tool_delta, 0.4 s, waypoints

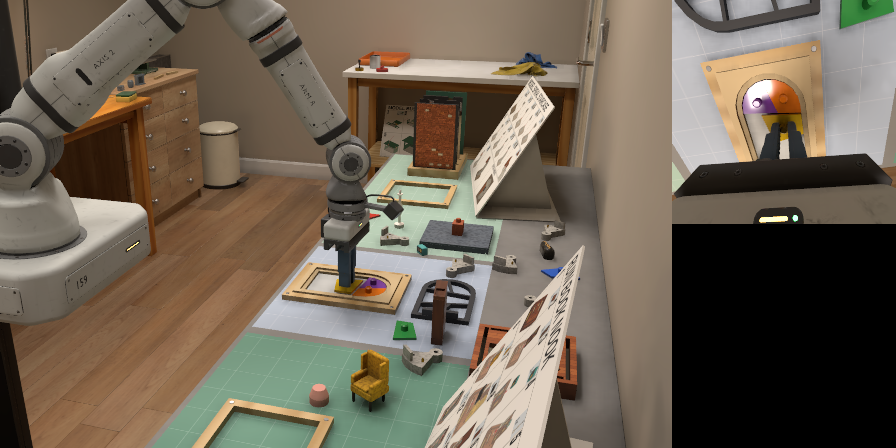R 19 551 1169, -1 100 0, -36 0 -93, 11. Base. Camera 580, 0 36 93, 100 0 0

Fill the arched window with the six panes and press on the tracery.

R500500506500500500490
